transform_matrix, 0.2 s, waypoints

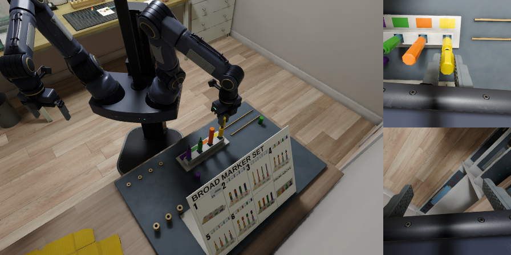R 390 -200 1077, 0 0 -100, 0 100 0, 110. L 295 453 1014, 0 0 -100, -63 77 0, 20. Base. Camera 905 366 1726, -62 -4 -78, -9 100 2
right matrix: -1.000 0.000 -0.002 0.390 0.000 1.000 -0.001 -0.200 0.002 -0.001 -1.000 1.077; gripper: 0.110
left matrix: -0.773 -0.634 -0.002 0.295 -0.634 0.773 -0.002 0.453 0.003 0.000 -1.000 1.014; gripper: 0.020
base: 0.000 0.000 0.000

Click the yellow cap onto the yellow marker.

right matrix: -1.000 0.000 -0.001 0.390 0.000 1.000 -0.001 -0.200 0.001 -0.001 -1.000 1.077
left matrix: -0.773 -0.634 -0.002 0.295 -0.634 0.773 -0.002 0.453 0.003 0.000 -1.000 1.008; gripper: 0.000
